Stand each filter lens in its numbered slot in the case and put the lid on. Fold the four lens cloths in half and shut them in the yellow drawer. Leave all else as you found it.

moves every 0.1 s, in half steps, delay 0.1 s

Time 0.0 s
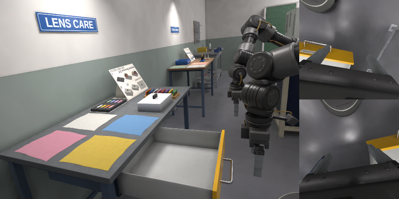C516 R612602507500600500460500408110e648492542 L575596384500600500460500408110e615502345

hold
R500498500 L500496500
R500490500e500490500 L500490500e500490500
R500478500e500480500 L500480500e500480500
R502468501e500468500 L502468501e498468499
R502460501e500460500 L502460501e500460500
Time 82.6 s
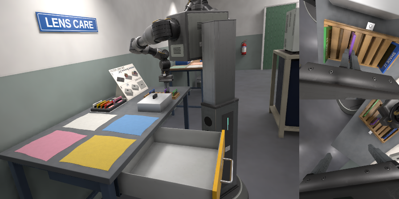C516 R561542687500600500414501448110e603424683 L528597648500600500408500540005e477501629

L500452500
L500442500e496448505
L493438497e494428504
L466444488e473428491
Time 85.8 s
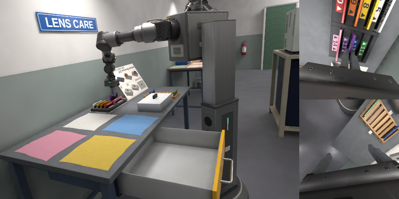C516 R561542687500600500414501448110e603424683 L421593628500600500408500540005e431489577

hold
L501500498
L501504498
L500508500
L502512501
L502512501
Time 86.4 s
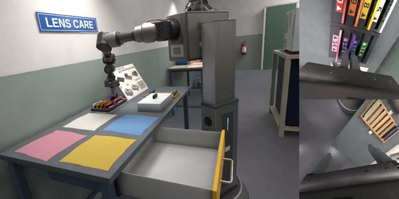C516 R561542687500600500414501448110e603424683 L421594628500600500408500540005e431490578

L500512500
L500510500
L501512498
L501512498
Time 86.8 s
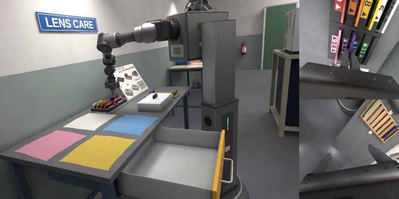C516 R561542687500600500414501448110e603424683 L421596628500600500408500540005e432491578

L500512500
L500512500
L500512500
L500510500
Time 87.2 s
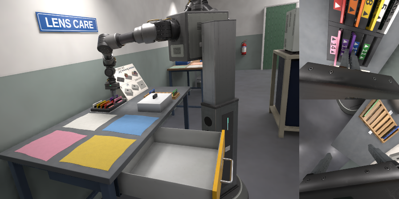C516 R561542687500600500414501448110e603424683 L421599628500600500408500540005e432493579

L502510501
L503512499
L501512498
L500508500
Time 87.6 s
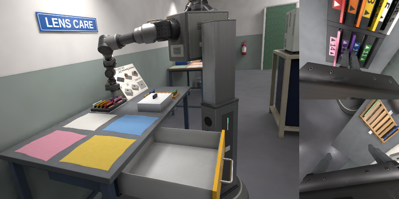C516 R561542687500600500414501448110e603424683 L422601628500600500408500540005e432495579

L500500500
hold
hold
hold
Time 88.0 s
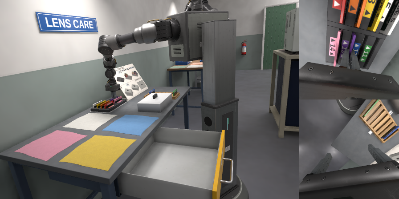C516 R561542687500600500414501448110e603424683 L422601628500600500408500540005e432495579

hold
hold
L500500500500500500517
hold
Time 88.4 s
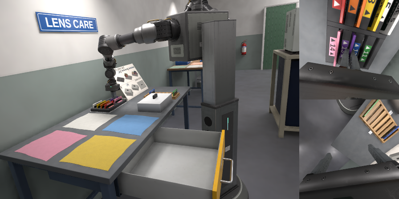C516 R561542687500600500414501448110e603424683 L422601628500600500408500540005e432495579

hold
hold
hold
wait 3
L500486500
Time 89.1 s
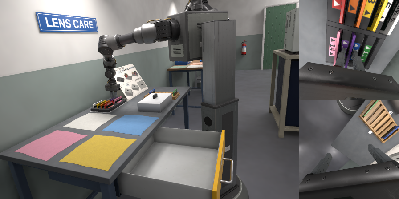C516 R561542687500600500414501448110e603424683 L422601628500600500408500540022e432495579

L500470500
L500450500
L505438498
L526430493
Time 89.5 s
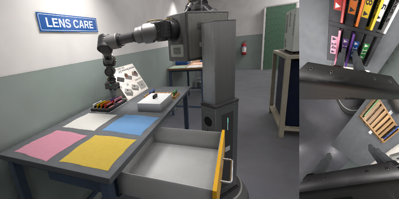C516 R561542687501600500414501448110e603424683 L421597628500600500408500540022e431492578

L551434486
L579456480
L596482476499500497500e493486484
L606498478e498494499
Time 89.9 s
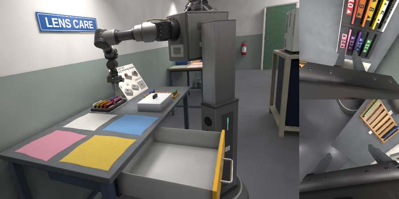C516 R561542687501600500414501448110e603424683 L430584625499600500408499540022e429485572

L608500489
L601500517
L597500543
L589500562
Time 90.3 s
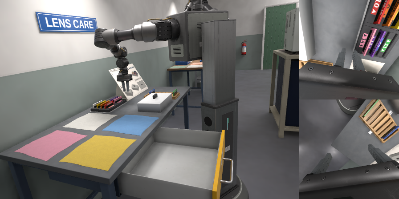C516 R561542687501600500414501448110e603424683 L450584623500600500408500540022e430484575

L586502569
L583500572500500500500e545506596
L583500572e552502596
L583498572
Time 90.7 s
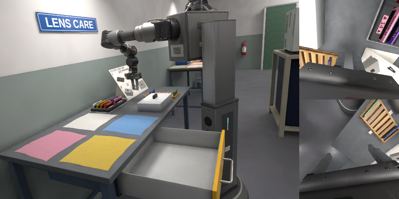C516 R561542687501600500414501448110e603424683 L468584636500600500408500539022e437487592

L583498572
L584500570
L582504570
L577518566
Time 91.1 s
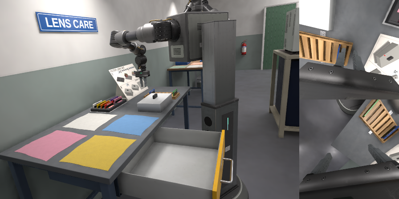C516 R561542687500600500414501448110e603425683 L484584650500600500408500539022e449488609

L566536557e567526559
L542554534
L517564516
L500560500
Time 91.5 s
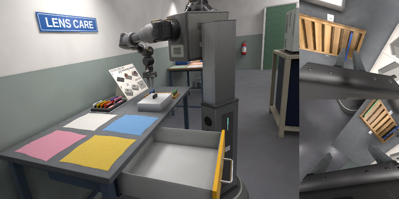C516 R562542687500600500414500448110e603424683 L497590662500600500408500540022e462493621

L498546499
L498534499
L500524500
L500512500
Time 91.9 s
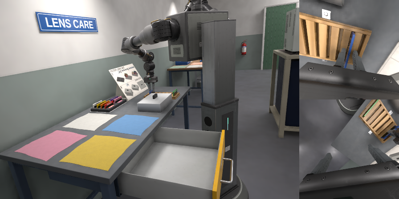C516 R561542687501600500414501448110e603424683 L497600662500600500408500539022e464500621

hold
hold
hold
L500500500500500500478
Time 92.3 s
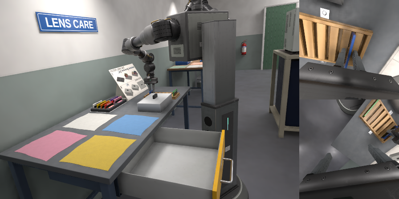C516 R561542687500600500414500448110e603424683 L497602662500600500408500540022e464501621

hold
hold
hold
hold
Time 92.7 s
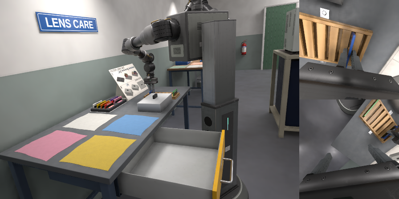C516 R561542687500600500414500448110e603424683 L497602662500600500408500540007e464501621

hold
hold
hold
L500494500
L501486498
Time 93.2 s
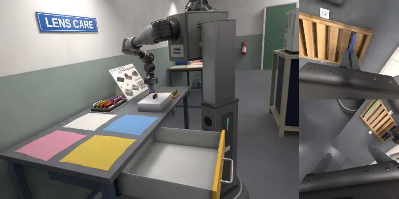C516 R561542687500600500414501448110e603424683 L497602662500600500408500540005e464501621

L500480500
L500476500
L500470500
L500464500
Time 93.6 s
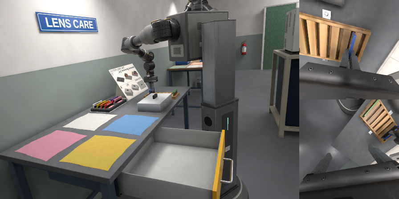C516 R561542687500600500414501448110e603424683 L497598662500600500408500539005e463499621

L500458500e495466502
L500452500
L498442499
L494436493
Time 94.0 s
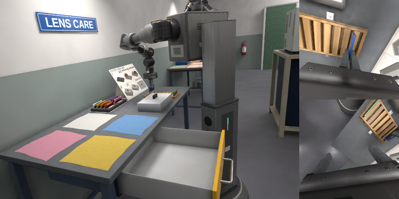C516 R561542687500600500414501448110e603424683 L497590662500600500408500540005e462493621

L473444476
L449458456
L430478439
L424492433e435484431
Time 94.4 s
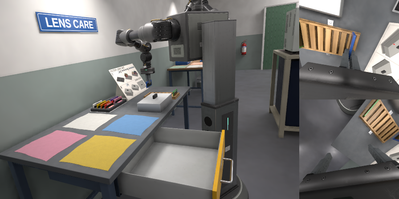C516 R562542687500600500414500448110e603424683 L491579656500600500408500540005e456486616

L422500432e439488428
L423500434e442490425
L422500432e442496419
L422498432e450496415
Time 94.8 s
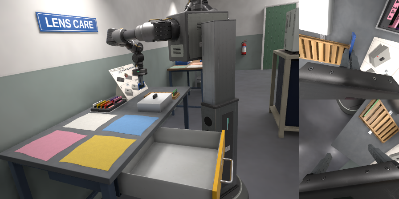C516 R561542687500600500414500448110e603424683 L475579643500600500408500539005e443484602

L424500431e453496414
L424500433e457494414
L421498434e465492415
L421500438e469494416
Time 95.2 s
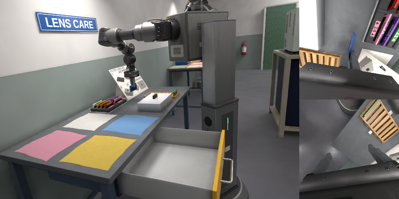C516 R561542687500600500414501448110e603424683 L460579630500600500408500540005e434483585

L416500457e479498433
L406500482e485494453
L400500507
L400500522
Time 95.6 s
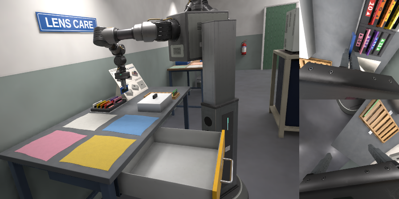C516 R561542687500600500414501448110e603424683 L442579622501600500408501540005e429482571

L402500529
L404500530
L409510528
L419526525
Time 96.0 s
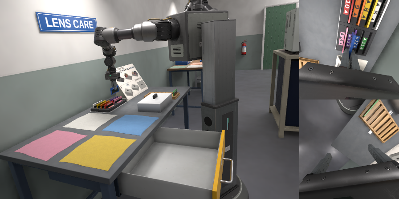C516 R561542687500600500414501448110e603424683 L423579628501600500408501540005e430482573

L446546515
L475560507
L496556500
L502544501
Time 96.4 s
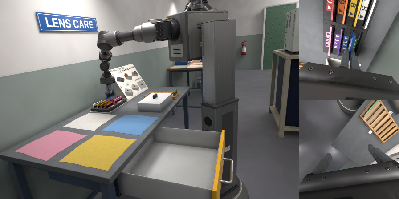C516 R561542687501600500414501448110e603424683 L413589631501600500408501539005e432488580

L502522501
L502508501
hold
hold
hold
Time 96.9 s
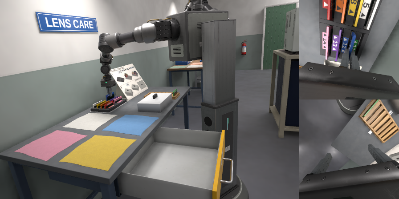C516 R561542687500600500414501448110e603424683 L414593631500600500408500540005e433492582

hold
L500502500
L500506500
L500510500
L500512500
L500512500
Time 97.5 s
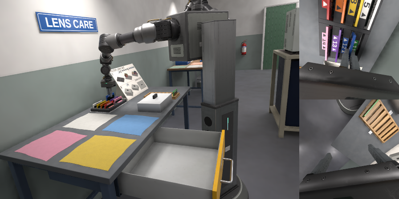C516 R561542687500600500414501448110e603424683 L413594631500600500408500540005e433493582

L502512501
L502512501
L502512501e503504503
L500512500e503504503
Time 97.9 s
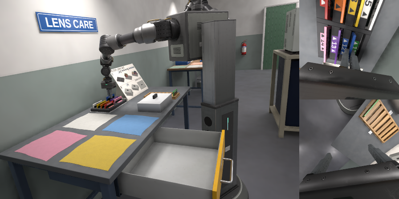C516 R561542687500600500414501448110e603424683 L414597631500600500408500539005e434494583

L500510500e502502505
L501512498
L501512498
L501512498
